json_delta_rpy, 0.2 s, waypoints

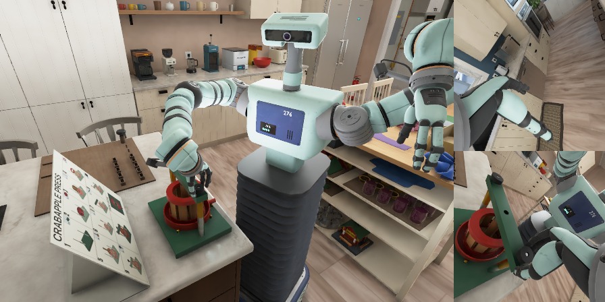R 460 -28 212, 0 0 -100, -97 -26 0, 42, tips 13 12 104, 18 67 106, 3 67 105. L 312 392 422, 0 0 -100, -91 -42 0, 81, tips 13 10 103, 18 -89 104, 3 -90 105. Base. Camera 836 380 644, -67 -55 -49, -64 77 1

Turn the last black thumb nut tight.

{"right": {"position": {"x": 0.2, "y": 0.0, "z": 0.7}, "rotation": {"roll": -0.5, "pitch": 0.0, "yaw": 26.5}, "grip": 0.53, "thumb": {"thumb_x": -0.5, "thumb_y": -1.0, "thumb_z": 0.0}, "index": {"index_x": 0.0, "index_y": -0.2, "index_z": 0.0}, "middle": {"middle_x": 0.0, "middle_y": 0.1, "middle_z": 0.0}}, "left": {"position": {"x": -0.4, "y": 0.3, "z": 0.0}}, "base": {"forward": 0.1, "left": 0.1, "turn_left": 0.0}}
